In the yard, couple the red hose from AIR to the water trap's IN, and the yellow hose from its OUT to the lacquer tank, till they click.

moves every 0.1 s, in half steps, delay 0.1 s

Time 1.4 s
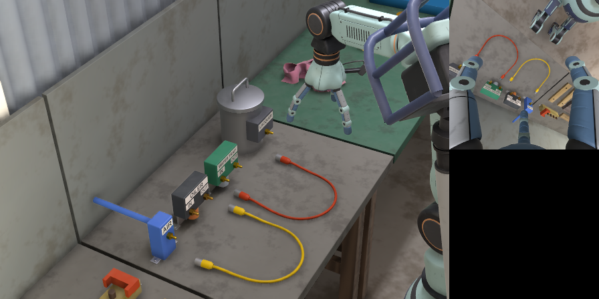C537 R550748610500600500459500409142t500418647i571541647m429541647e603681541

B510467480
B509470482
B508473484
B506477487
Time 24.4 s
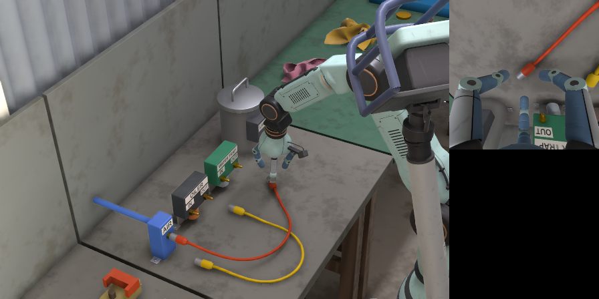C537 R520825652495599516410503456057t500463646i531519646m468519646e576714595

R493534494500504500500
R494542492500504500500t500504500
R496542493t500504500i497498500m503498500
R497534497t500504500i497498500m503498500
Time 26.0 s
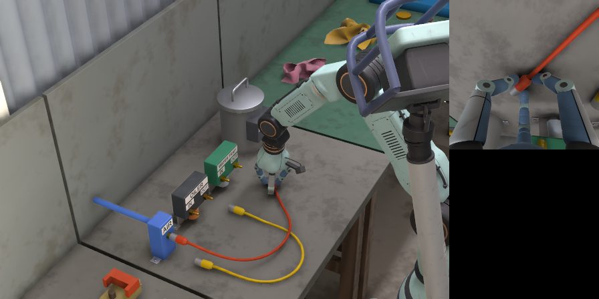C537 R519837651495599516409503458026t500480647i519511647m482511648e571718599

Rt500522490i477487486m523486485
Rt500532482i466480474m535480473
Rt500532479i465479470m535479470
Rt500531480i467478472m534479472
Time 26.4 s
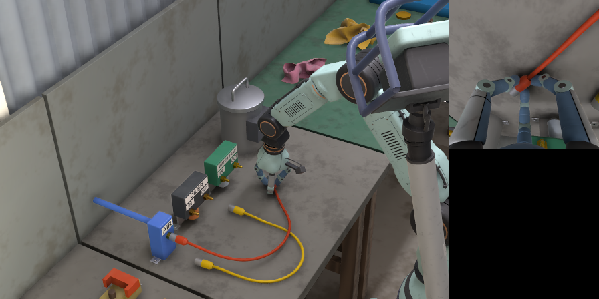C537 R519837651495599516409503458019t500483646i515511646m486510645e571718599

Rm533479472
hold
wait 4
R499490498
R495476495500498498500
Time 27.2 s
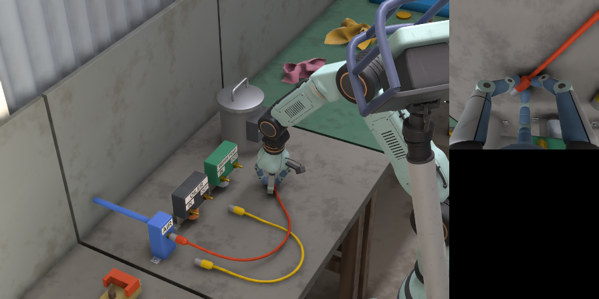C537 R519837651495599516409503458019t500484646i515511645m486510645e571718599

R485458484502480500500
R476444471502458500500
R461448451500440500500
R446462435500430500500
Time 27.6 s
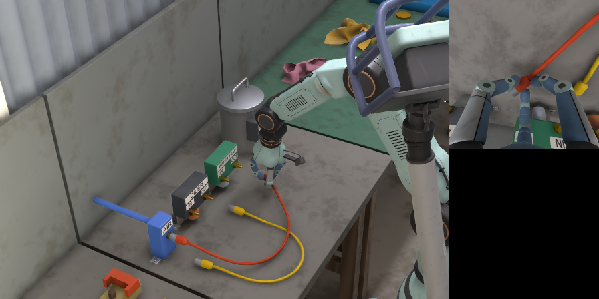C537 R515827646492598516420503440019t500484646i515511645m486510645e574714594

R444478435501434502500
R449490446501444502500
R459496465500458502500
R473498485500474500500
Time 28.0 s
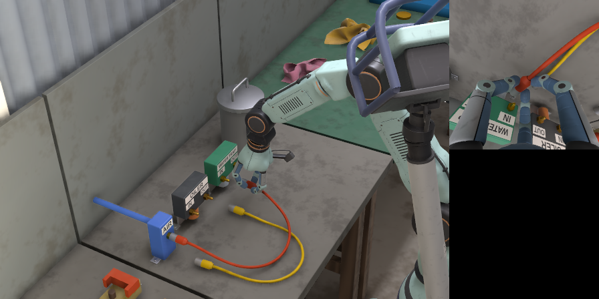C537 R503823633485598512455504411019t500484646i515512645m486510645e575712590

R487498495
R496500499498498501500
hold
R500500500500500500500
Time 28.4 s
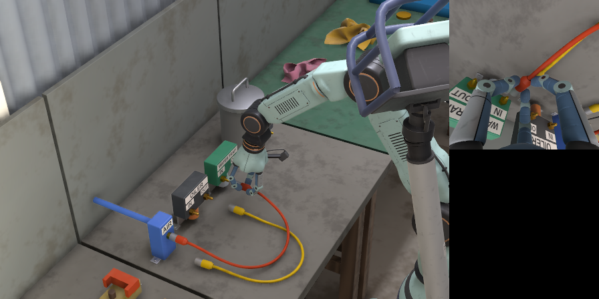C537 R501823632483598510462503407019t500484646i515512645m486510645e574713590

R500500500
hold
hold
R495498505
R490496508
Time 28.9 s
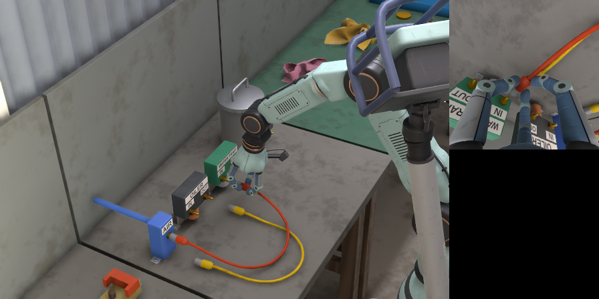C537 R500823632483598510462503407019t500484646i515512645m486510645e574713590

R487496509
R487496509
R485496509
R486500507
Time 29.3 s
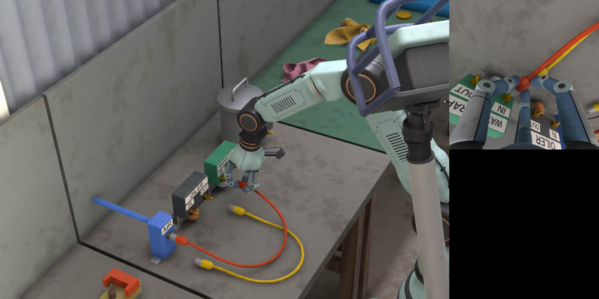C537 R498822634483598510462503407019t500484646i515512645m486510645e572714591

R486500507
R485500509
R485500509
R485500509
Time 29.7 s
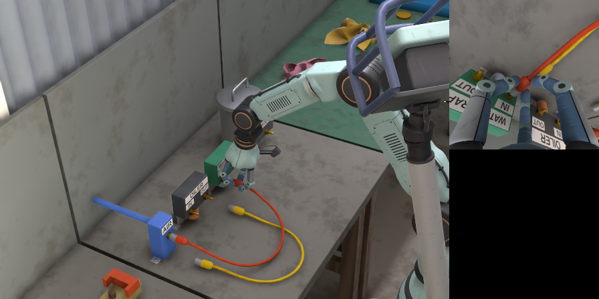C537 R495822635484598510462503407019t500484646i515512645m486511645e570716592

R483500510
R481498512
R483500512
R483500512
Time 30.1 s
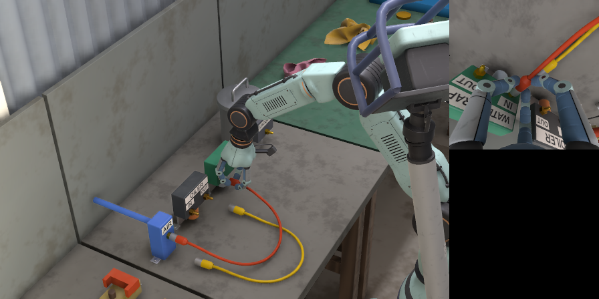C537 R492822637484598510462503407019t500484646i515512645m487511645e568718593

R481500512
hold
hold
R493500504
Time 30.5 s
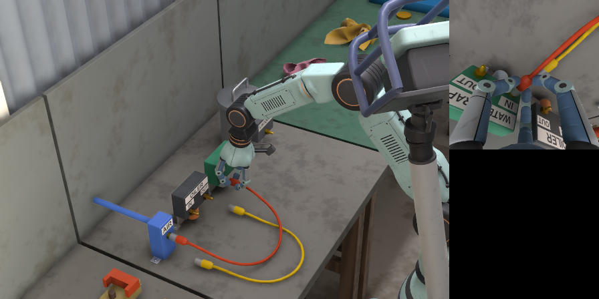C537 R492822637485598509462503408019t500484646i517512646m488511645e567719594

R500500500
R504500499
R507500498
R505500497
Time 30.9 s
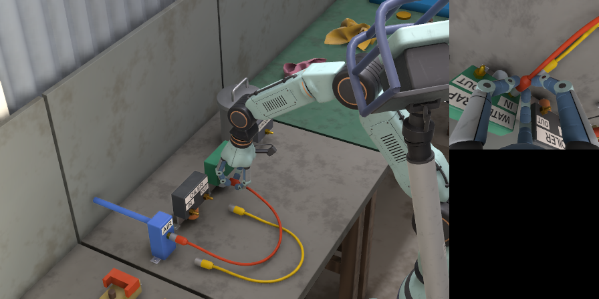C537 R493822637484598510462503408019t500484646i515512645m487511645e568718593

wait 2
Rt500526484i471480477m529480476
R502498499t500509494i488490491m512490490
Rt500487500i509502500m490503500
R504496499t500480501i517507501m482508501
